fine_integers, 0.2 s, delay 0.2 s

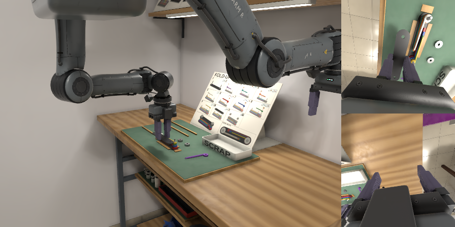R 636 -194 224, 0 0 -100, 0 -100 0, 94. L 322 248 78, 0 0 -100, 100 0 0, 28. Base. Camera -161 -628 452, 49 83 -28, 86 -51 0
63622,-19430,22377,31414,3,-12,9400,32250,24847,7818,-22178,-22222,-42,2753,0,0,0

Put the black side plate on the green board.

63647,-19383,22388,31415,2,0,9400,30641,23591,3266,-22187,-22225,-13,2286,-8,15,-1
